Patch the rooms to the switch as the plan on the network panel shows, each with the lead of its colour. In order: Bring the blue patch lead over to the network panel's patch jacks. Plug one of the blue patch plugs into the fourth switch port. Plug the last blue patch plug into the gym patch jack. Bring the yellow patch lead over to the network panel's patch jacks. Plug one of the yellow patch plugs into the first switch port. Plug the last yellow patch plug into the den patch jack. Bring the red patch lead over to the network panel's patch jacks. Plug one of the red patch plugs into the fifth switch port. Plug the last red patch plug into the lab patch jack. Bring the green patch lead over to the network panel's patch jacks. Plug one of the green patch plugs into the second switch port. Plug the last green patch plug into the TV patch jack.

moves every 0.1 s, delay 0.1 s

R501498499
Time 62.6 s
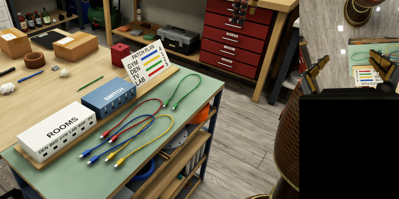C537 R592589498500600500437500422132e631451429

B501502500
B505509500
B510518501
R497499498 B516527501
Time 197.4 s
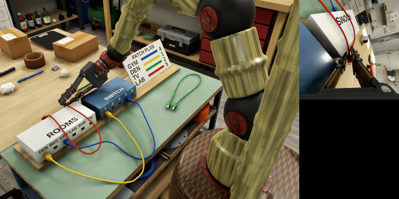C537 R420650444432547444444417498014e508536430

hold
hold
hold
hold
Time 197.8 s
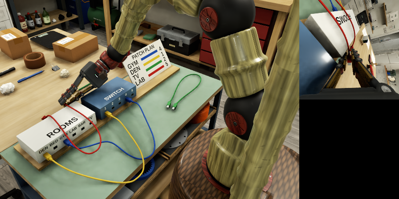C537 R420650445432547444444417498013e508536430

hold
R501498500
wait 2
R501498499
R501497499
R502492498502497498500
R503485498505493496500
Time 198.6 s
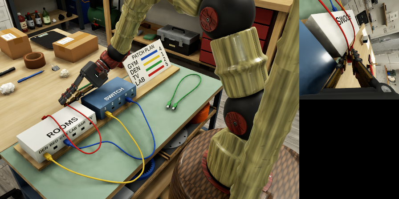C537 R421649444433548444444418496013e508536430

R508476498510487494500
R516471499515481491500
R531475503520476489500
R545483506524473488500
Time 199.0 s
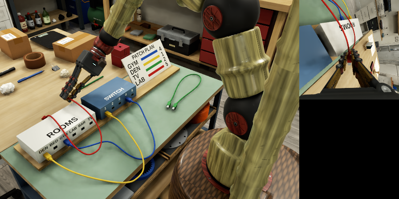C537 R427640445453566441440428467013e509525423

R555491508527472490500
R560494510528472491500
R562496512528474493500
R561497512526477495500
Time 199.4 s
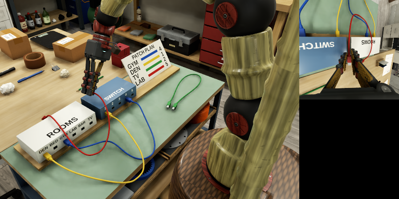C537 R447638448478587456451451428013e514515416

R561499513523481497500
R560500514520484499500
R560502515518485500500
R559503515517487501500
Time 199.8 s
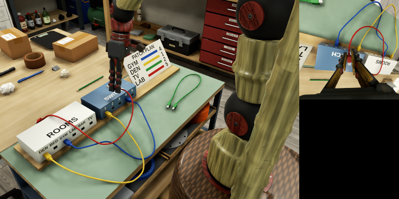C537 R471638454488597481472478407013e526504404

R557508513515489501500
R552513512512491501500
R541520511509493500500
R528524511506496500500
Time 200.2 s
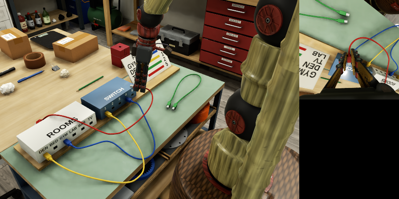C537 R493642460486599498487496401013e538500397

R513526509503498500500
R502524508
R497518506
R496511503501500500500
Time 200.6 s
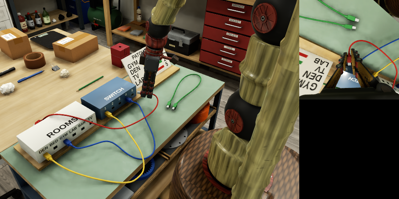C537 R497652464486599501489499401013e538504402

R498504500
hold
hold
R501499499
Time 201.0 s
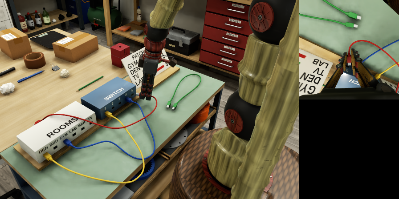C537 R496655464486599502489500401013e536506404

hold
hold
hold
R499498498500504499500
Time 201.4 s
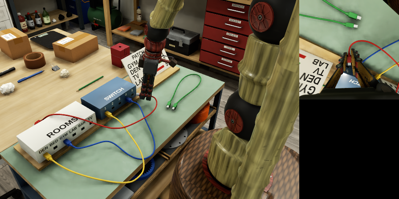C537 R496655464486599502489500401013e536506404

R498498497500509497500
R496499495499517494500
R495499493498523492500
R493498492497527492500
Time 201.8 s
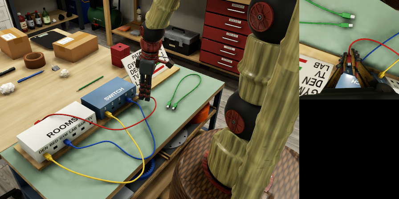C537 R495655463492600502473500404013e535506404

R494498492496527492500
R496499494496521494500
R497498496497514496500
R499499497499507499500
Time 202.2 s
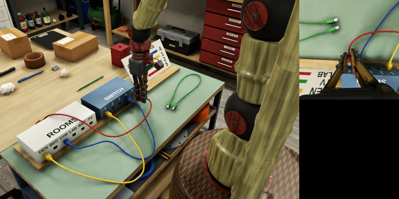C537 R492655461503600498443500418013e529506405

R500498499500503500500
hold
hold
hold
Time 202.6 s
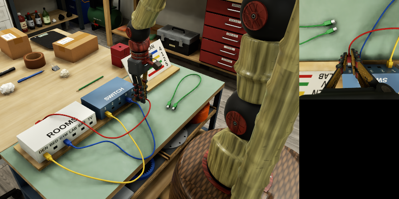C537 R492655460503600498439500420013e529507405

hold
hold
hold
R499499500
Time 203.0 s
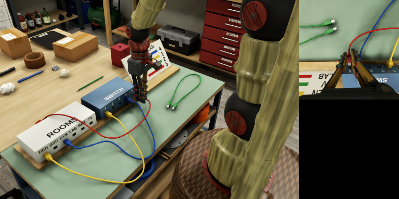C537 R492655460503600498440500420013e529507405

R496499501
R493499503
R492499505
R493499505
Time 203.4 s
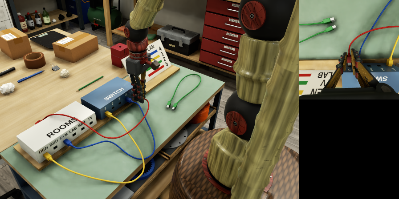C537 R490655461504600497439500420013e528507406

R495499504
R497498502
hold
hold
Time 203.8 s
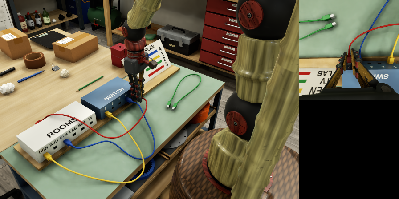C537 R489655463504600497439500420013e526508407

R498498501
hold
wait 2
R498497501498500498500
R497496501496499496500
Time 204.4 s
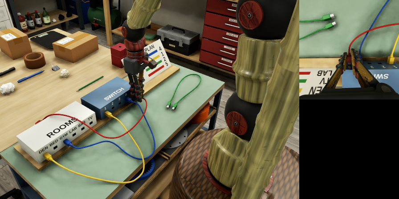C537 R488655463504600497439500420013e526509408

R497495501496499495500
R498496501497498496500
R499497501500498500500
R500499501504498505500
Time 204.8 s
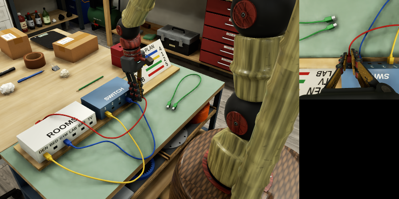C537 R488655463511599491440500420013e523511410

R500500500507499509500
R500500499508501510500
R500500499507502509500
R500499498505502507500
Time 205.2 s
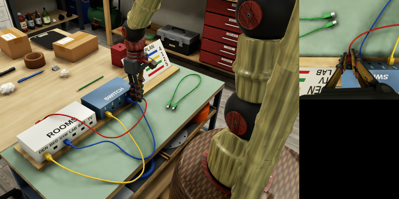C537 R488656463500600500441500420013e528508406

R499498498502503502500
R499496499498503498500
R499495499496500495500
R500494500496498495500
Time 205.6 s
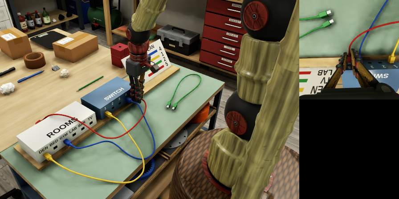C537 R488656463498600502438500422013e528508406

R500495500498498497500
R500496500499499499500
hold
hold
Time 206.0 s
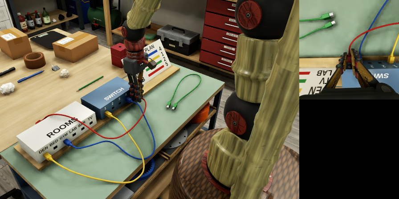C537 R488656463503600497439500421013e526509408

R499497500
R498497501
R496497503
R493498505
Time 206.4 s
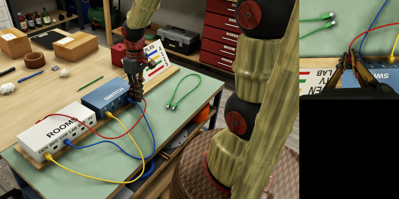C537 R488655463504600497439500421013e526509408

R492498506
R493497506
R495496504499499499500
R496495503497498496500
